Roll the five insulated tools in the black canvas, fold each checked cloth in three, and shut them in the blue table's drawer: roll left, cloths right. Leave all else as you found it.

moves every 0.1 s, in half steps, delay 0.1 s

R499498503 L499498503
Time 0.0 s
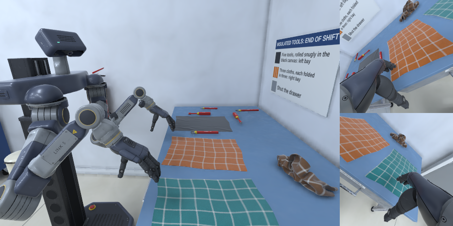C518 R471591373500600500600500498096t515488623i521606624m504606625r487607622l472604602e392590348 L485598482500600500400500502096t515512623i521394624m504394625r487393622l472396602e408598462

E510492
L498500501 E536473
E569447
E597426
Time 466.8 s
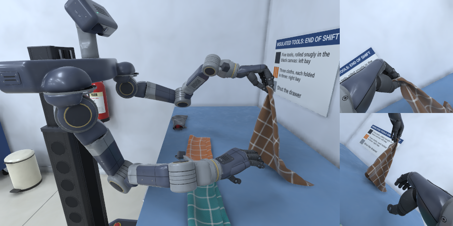C518 R555590372565571529565429529060t515510624i521584625m504584625r487585622l473587610e453605390 L593534421559578480422561509000t514460625i522449626m504452625r487453621l472452609e514556492

L498498500
hold
hold
R498496500 L498496500
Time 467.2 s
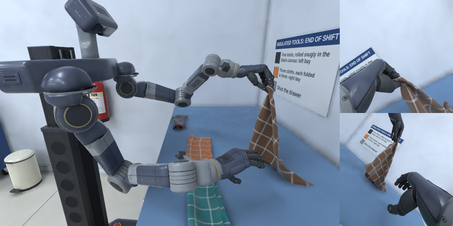C518 R555590372565571529565429529060t515510624i521584625m504584625r487585622l473587610e453605390 L593534421559578480421561509000t514460625i522449626m504452625r487453621l472452609e514556492

R498490500e505488506 L498490500e500488504
R498478500e505476506 L498478500e500476504
R498466500e502466502 L496466500e500468502
R496458500e504460502 L496458500e500462500
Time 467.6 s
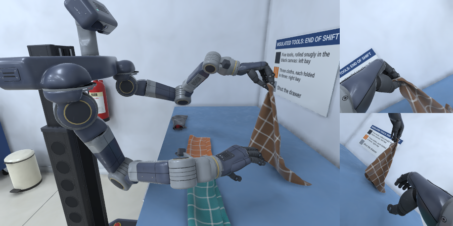C518 R556586372565571528565429528060t515510624i521584626m504584625r487585622l473587610e454603391 L593531421559578480422561509000t514460625i522449626m504452625r487453621l472452609e514553493

R496450500e508456503 L496450500e502456498
R498450500e508456501 L498450500e502456498
R498454500e506456501 L498452498e502456498
R498458500e504458502 L498456498e500458500
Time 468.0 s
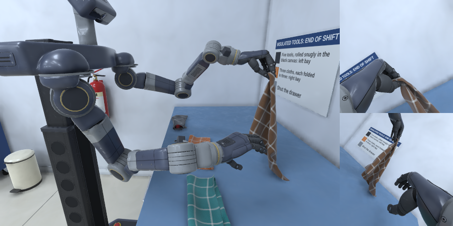C518 R555576372565571528565429529060t515510624i521584625m504584625r487585622l473587610e455594391 L593521421559578480422561509000t514460625i522449626m504452625r487453621l472452609e514543492

R498460500e502460500 L496460500e500462500
R498460500e502460500 L496460500e500464500
R498462500e500460500 L498460500e500464500
R498460500e502458500 L498460500e500462500
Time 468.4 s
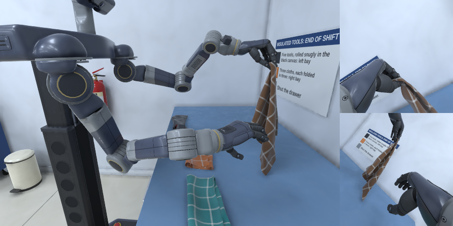C518 R555567372565571528565429529060t515510624i521584626m504584625r487585622l473587610e455585391 L593512421559578480422561509000t514460625i522449626m504452625r487453621l472452609e514534492

R498458500e502458500 L498458500e500460500
R498458500e504458502 L496456500e500458500
R496458498e504458502 L496458500e500460500
R496460500e502458500 L498460500e500462500
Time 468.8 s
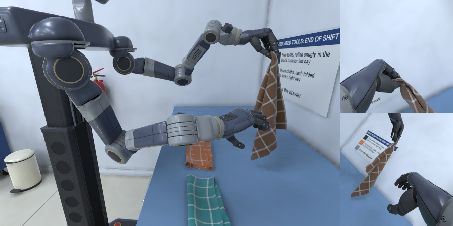C518 R556558372565571528565429529060t515510624i521584626m504584625r487585622l473587610e455576391 L593503421559578480422561509000t514460625i522449626m504452625r487453621l472452609e514525492

R498458500e502458500 L498458500e500460500
R498460500e502458500 L496458498e500460500
R498458500e502458500 L496458498e500460500
R498458500e502458500 L498458500e500460500
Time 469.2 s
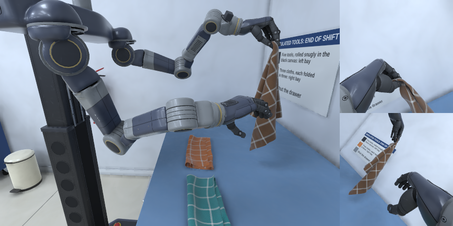C518 R555549372565571528565429529060t515510624i521584626m504584625r487585622l473587610e455567391 L593494421559578480422561509000t514460625i522449626m504452625r487453621l472452609e514516492

R498464500e500458500 L498464500e498464500
R496474500e496464500 L498474500e496472502
R496486500e498480500 L496486500e498484502
Re502494500 L496494500
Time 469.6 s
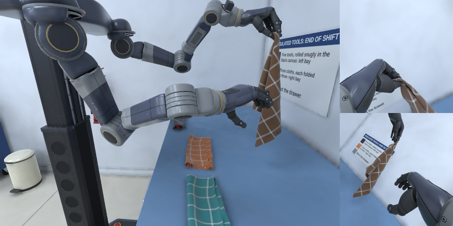C518 R555542372565571529565429529060t515510624i521584625m504584625r487585622l473587610e454558391 L593487421559578480422561509000t514460625i522449626m504452625r487453621l472452609e514508493

hold
hold
hold
hold
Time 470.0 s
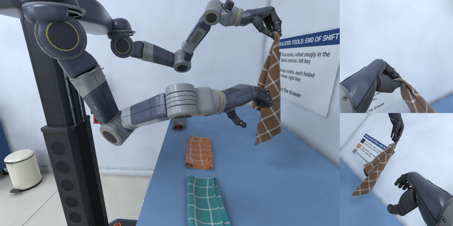C518 R555542372565571529565429529060t515510624i521584626m504584625r487585622l473587610e454558391 L593487421559578480421561509000t514460625i522449626m504452625r487453621l472452609e514508493

E500493
E500475
E500457
E500453
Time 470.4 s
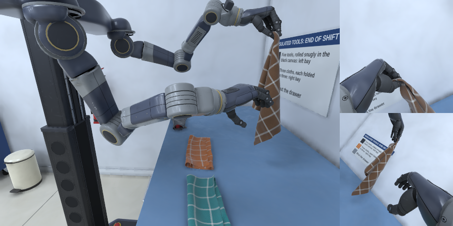C518 R555542372565571528565429529060t515510624i521584625m504584625r487585622l473587610e454558391 L593487421559578480422561509000t514460625i522449626m504452625r487453621l472452609e514508493

hold
hold
hold
hold
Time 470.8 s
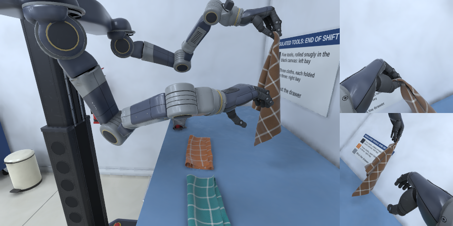C518 R555542372565571528565429529060t515510624i521584625m504584625r487585622l473587610e454558391 L593487421559578480422561509000t514460625i522449626m504452625r487453621l472452609e514508493

hold
hold
hold
hold
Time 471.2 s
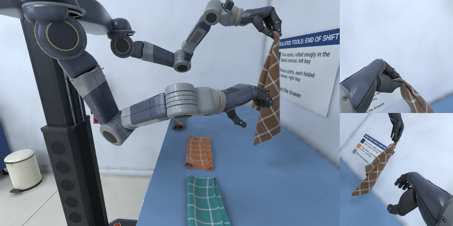C518 R555542372565571528565429529060t515510624i521584625m504584625r487585622l473587610e454557391 L593487421559578480422561509000t514460625i522449626m504452625r487453621l472452609e514508493

B500503500
B500509500
B500517500
B501524500
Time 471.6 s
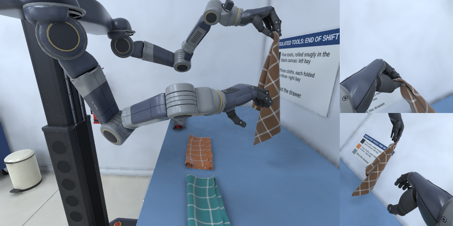C518 R556542373565571529565429528060t515510624i521584625m504584625r487585622l473587610e454557392 L593487422559578480422561509000t514460625i522449626m504452625r487453621l472452609e514508494

B501531500
B501538501
B501544500
B502550500
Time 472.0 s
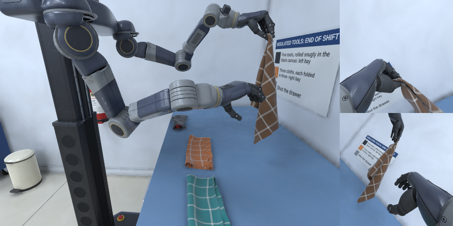C518 R558542389565571529565429529060t515510624i521584625m504584625r487585622l473587610e456557406 L595487438559578480421561509000t514460625i522449626m504452625r487453621l472452609e516508508

B502554500
B501558500
B501562500
B502564501
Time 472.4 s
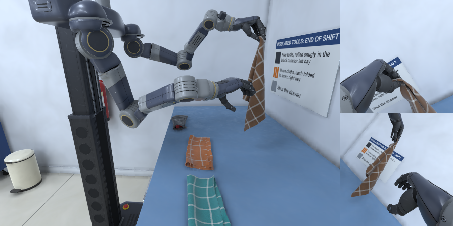C518 R561542413565571529565429528060t515510624i521584626m504584625r487585622l473587610e459557429 L599487462559578480421561509000t514460625i522449626m504452625r487453621l472452609e519508531

B502565501
B502566500
B502567500
B502565500
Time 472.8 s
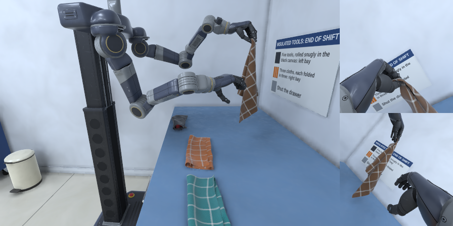C518 R565542442565571529565429529060t515510624i521584626m504584625r487585622l473587610e463557458 L603487492559578480421561509000t514460625i522449626m504452625r487453621l472452609e523508560

B502563500
B502561500
B501557500
B501552501
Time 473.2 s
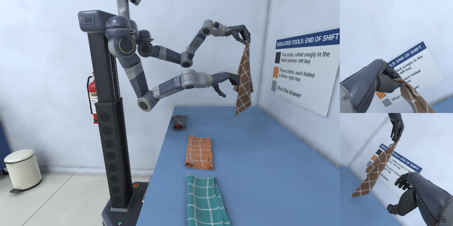C518 R569542470565571529565429529060t515510624i521584626m504584625r487585622l473587610e467557485 L607487519559578480421561508000t514460625i522449626m504452625r487453621l472452609e527508588

B501547501
B501542500
B501536500
L497498494 B501529500
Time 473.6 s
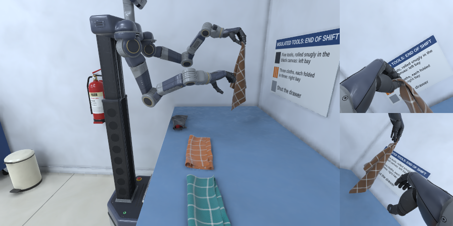C518 R572542490565571528565429529060t515510624i521584625m504584625r487585622l473587610e470557507 L609487540559578480421561508000t514460625i522449626m504452625r487453621l472452609e530508609

B501522500
B501514500
B500507500
hold
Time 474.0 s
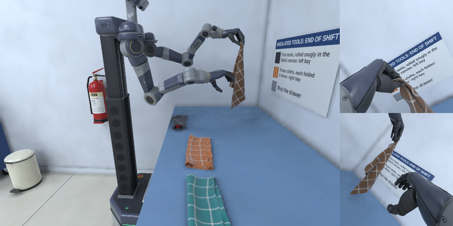C518 R573542499564571528565430529060t515510624i521584625m504584625r487585622l473587610e471557517 L611487548559578480421561508000t514460625i522449626m504452625r487453621l472452609e531508619

hold
hold
hold
hold
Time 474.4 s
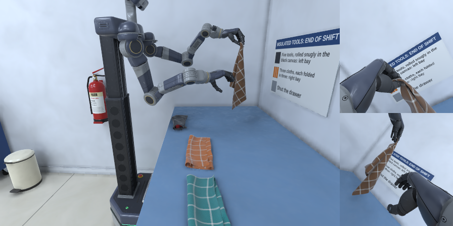C518 R573542498565571529565429529060t515510624i521584625m504584625r487585622l473587610e471557517 L610487547559578480422561509000t514460625i522449626m504452625r487453621l472452609e531508619

R498496502 L498496502
R498486500e504486502 L496486500e500488498
R496472498e502470500 L496470498e500472500
R496458498e504458500 L496456498e500458498
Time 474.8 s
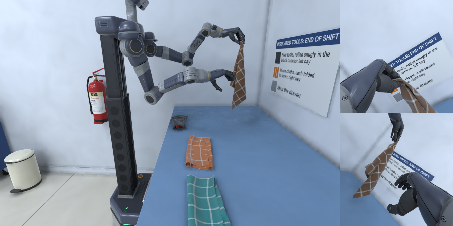C518 R573540499564571529565429529060t515510624i521584625m504584625r487585622l473587610e471556517 L611485548559578480421561508000t514460625i522449626m504452625r487453621l472452609e531507619

R496448500e508454501 L496448498e502452498
R498448500e508454503 L496448500e502452496
R498454500e506456501 L498452500e502456498
R498458500e504458500 L498458500e500460498
